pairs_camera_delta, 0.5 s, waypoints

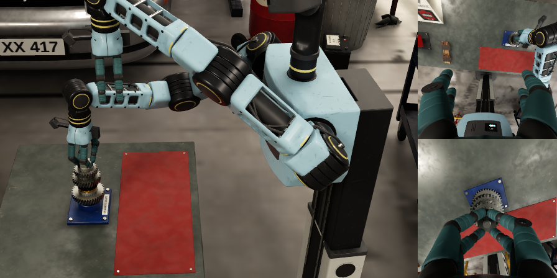R -353 61 1758, -3 80 59, 25 -57 78, 1, tips 20 -10 130, 19 7 129, -19 11 130, -19 -12 129. L -221 -128 1383, -3 81 59, -16 -59 79, 112, tips 19 66 131, 19 -66 131, -19 -66 131, -19 66 131. Base. Camera 1278, 3 -81 -59

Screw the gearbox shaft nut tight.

R: position x=+1 y=-2 z=-1 rotation rx=+0.0 ry=-2.2 rz=-1.7 grip=+26 thumb thumb_x=-1 thumb_y=-19 thumb_z=+0 index index_x=+0 index_y=+19 index_z=+2 middle middle_x=+0 middle_y=+17 middle_z=+0 ring ring_x=+0 ring_y=-18 ring_z=+1 | L: position x=+1 y=+0 z=+0 rotation rx=+0.1 ry=-0.1 rz=+0.1 | base forward=+0 left=+0 turn_left=+0.0
